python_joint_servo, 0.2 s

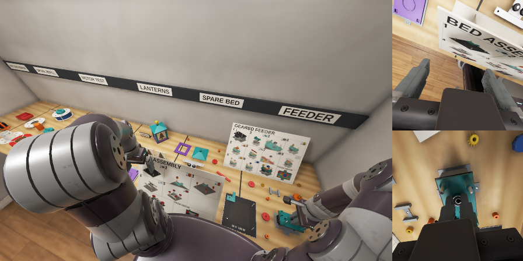R joints 36 22 28 117 0 13 55, 299 -360 872, 0 0 -100, -100 1 0, 13. L joints 42 -10 10 131 0 50 -30, 233 351 1072, 1 1 -100, 21 -98 0, 94. Torso joints 703. Base. Camera 16 29 1584, 70 21 -69, 30 -95 0
right.servo_j([0.623, 0.381, 0.494, 2.038, 0.000, 0.233, 0.963])
right.gripper.move(0.013)
left.servo_j([0.737, -0.181, 0.167, 2.279, -0.001, 0.866, -0.522])
left.gripper.move(0.094)
torso.move(0.703)
base.move(0.000, 0.000, 0.000)

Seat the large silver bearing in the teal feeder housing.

right.servo_j([0.624, 0.403, 0.507, 2.026, -0.006, 0.208, 0.967])
left.servo_j([0.727, -0.184, 0.162, 2.276, -0.003, 0.876, -0.510])
torso.move(0.702)
